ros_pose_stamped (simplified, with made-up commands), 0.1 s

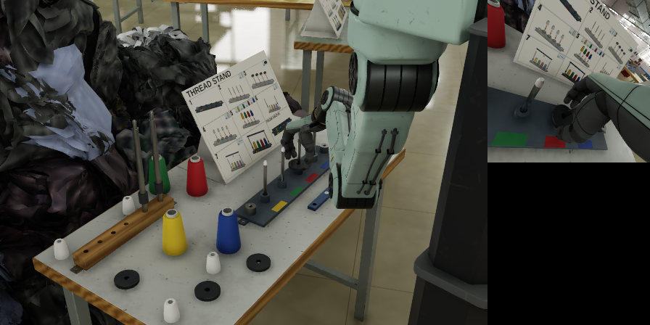R 583 -419 823, 2 -1 -100, 98 -21 2, 54, tips 19 15 149, 31 89 150, 8 88 150, -13 50 70. Camera -336 761 1695, 60 -62 -51, -72 -69 -1
pose: {position: {x: 0.5829, y: -0.4194, z: 0.8235}, orientation: {x: 0.777, y: 0.630, z: 0.006, w: 0.010}}
gripper: {position: 0.0542}
thumb: {thumb_x: 0.0189, thumb_y: 0.0155, thumb_z: 0.1485}
index: {index_x: 0.0310, index_y: 0.0891, index_z: 0.1501}
middle: {middle_x: 0.0082, middle_y: 0.0885, middle_z: 0.1501}
ring: {ring_x: -0.0133, ring_y: 0.0502, ring_z: 0.0704}

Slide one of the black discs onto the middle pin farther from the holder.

pose: {position: {x: 0.5830, y: -0.4163, z: 0.8543}, orientation: {x: 0.777, y: 0.630, z: 0.007, w: 0.010}}
gripper: {position: 0.0601}
thumb: {thumb_x: 0.0189, thumb_y: 0.0125, thumb_z: 0.1485}
index: {index_x: 0.0310, index_y: 0.0941, index_z: 0.1501}
middle: {middle_x: 0.0082, middle_y: 0.0935, middle_z: 0.1501}
ring: {ring_x: -0.0133, ring_y: 0.0492, ring_z: 0.0724}
